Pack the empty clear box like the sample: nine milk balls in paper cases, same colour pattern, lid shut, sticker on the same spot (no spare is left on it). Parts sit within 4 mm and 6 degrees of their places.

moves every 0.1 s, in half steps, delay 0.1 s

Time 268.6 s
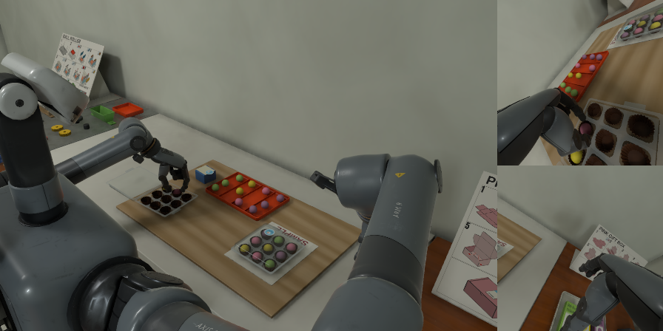C529 R559626398500600500580500559096t517487622i529606623m506607625r482607621e512581298 L443675531500600500405500470015t517475624i525432625m506456572r487460564e351651473

hold
L500498500
L503490500
L507478499
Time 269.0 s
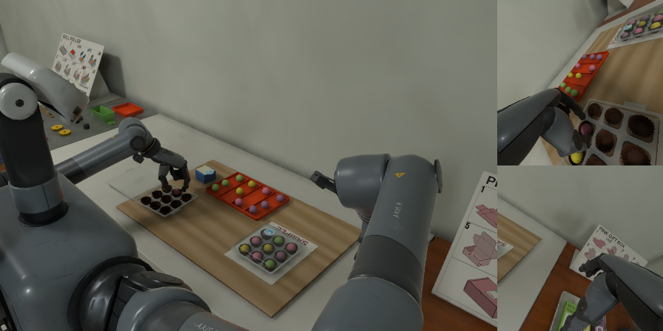C529 R559626398500600500580500559096t517487622i529606623m506607625r482607621e512581298 L443675531500600500405500470016t517476624i526431625m506456575r487460566e351651474

L516466496
L527460493500498500500
L545466489500490500500
L559476486500482500500
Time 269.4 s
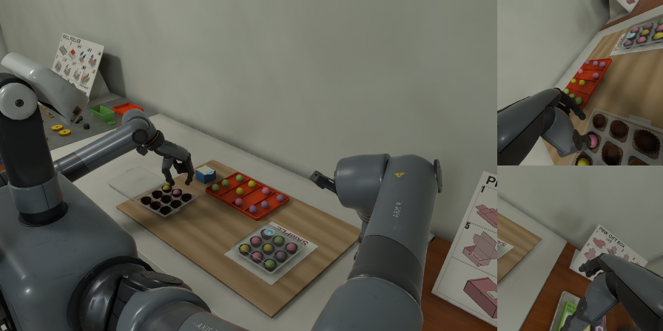C529 R559626398500600500580500559096t517487622i529606623m506607625r482607621e512581298 L449667529500600500406500467016t517476624i526431625m506456575r487460566e355649478

L567488485500474500500
L568496483500468500500
L569500482503466500500
L569500482503466500500
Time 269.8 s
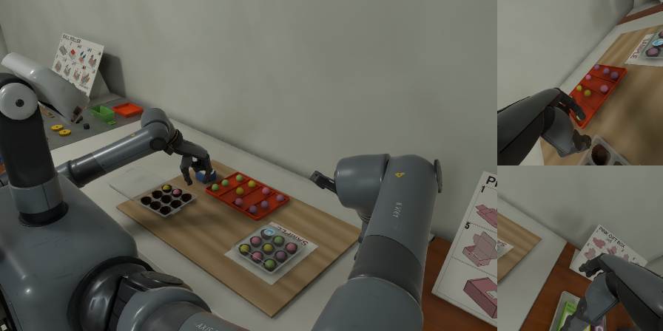C529 R559626398500600500580500559096t517487622i529606623m506607625r482607621e512581298 L464666526499600500415500447016t517476624i526431625m506456575r487460566e365650483

L569500482501466499500
L569500482500466500500
L568500483500466500500
L568500483501466499500
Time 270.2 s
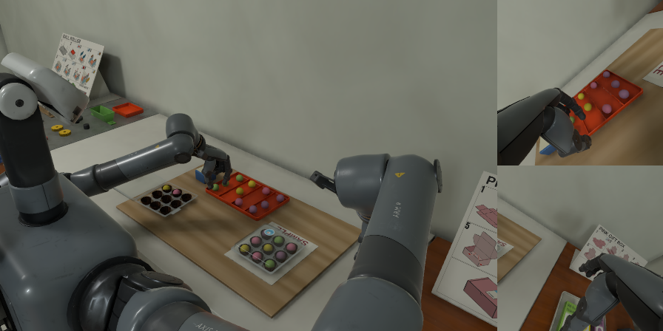C529 R559626398500600500580500559096t517487622i529606623m506607625r482607621e512581298 L479666522499600500432500427016t517476624i526431625m506456575r487460566e380652486

L568500483501466499500
L568500483500466500500
L569502482500466500500
L569504482501466499500
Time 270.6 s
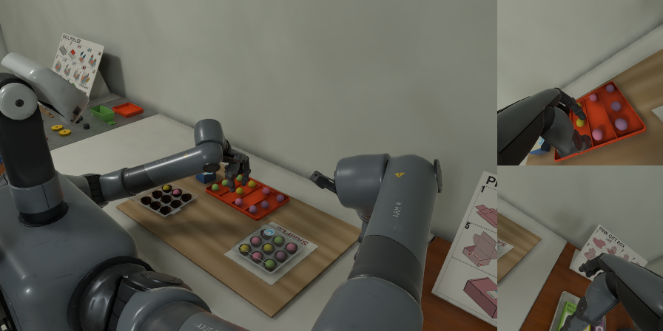C529 R559626398500600500580500559096t517487622i529606623m506607625r482607621e512581298 L494666518500600500454500411016t517476624i526431625m506456575r487460566e399653486

L567512482501466499500
L561518485501466501500
L548520489501468501500
L534518492501472499500
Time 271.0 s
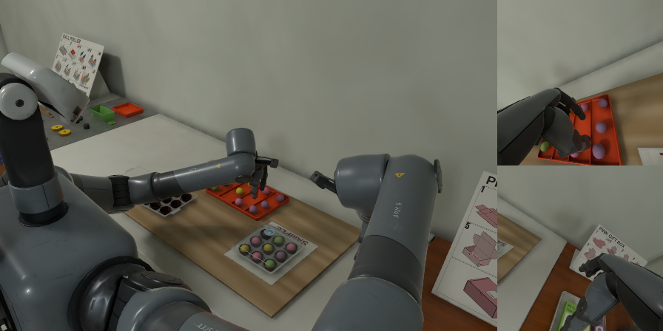C529 R559626398500600500580500559096t517487622i529606623m506607625r482607621e512581298 L508669515499600500478500402016t517476624i526431625m506456575r487460566e416652482

L517512494501482499500
L506506497500490500500
hold
hold
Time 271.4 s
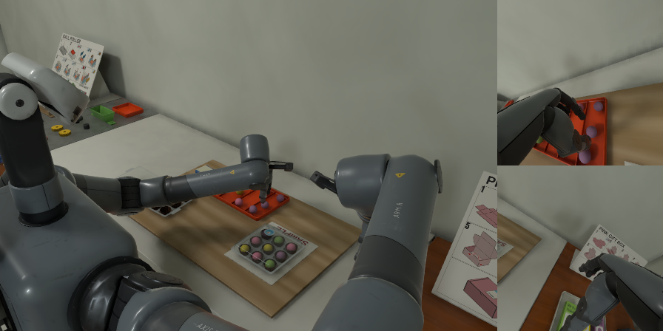C529 R559626398500600500580500559096t517487622i529606623m506607625r482607621e512581298 L510671515500600500488500401016t517476624i526431625m506456575r487460566e421652480

hold
hold
L500500500
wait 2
L501518499t500499500i500502500
L501534499
L501534499i500501500
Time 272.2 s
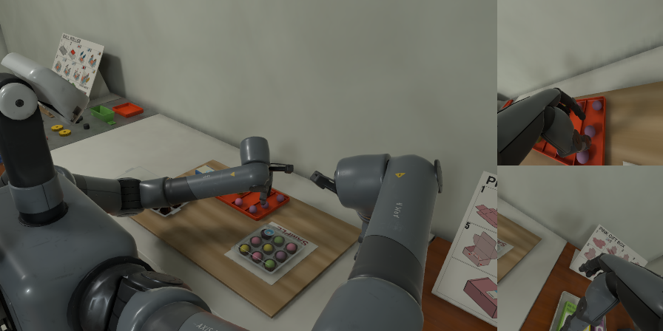C529 R559626398500600500580500559096t517487622i529606623m506607625r482607621e512581298 L510675514500600500487500401015t517476624i525432625m506456575r487460566e420653479

L500522500
L500510500
hold
L500500500
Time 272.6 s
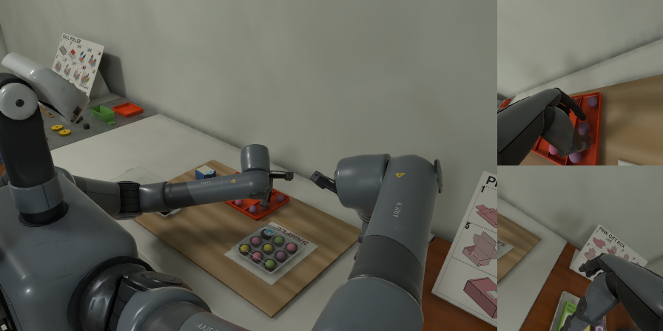C529 R559626398500600500580500559096t517487622i529606623m506607625r482607621e512581298 L511678514500600500487500401015t517475624i525432625m506456575r487460566e420654479

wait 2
Lt500495500i499505500
hold
Lt500495500i499506500
Lt500495500i499506500
Lt501498499i500503499
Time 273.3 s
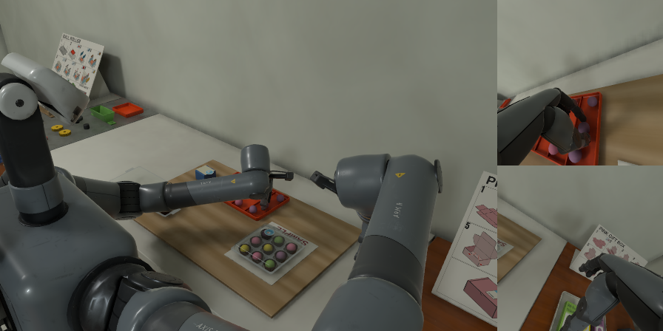C529 R559626398500600500580500559096t517487622i529606623m506607625r482607621e512581298 L511678514500600500487500401008t517471624i525437625m506456575r487460566e420654479

Lt501498499m500500498r500500499
L497496500r500500498
L496486501t500497499m500500497r500500497
L493472501
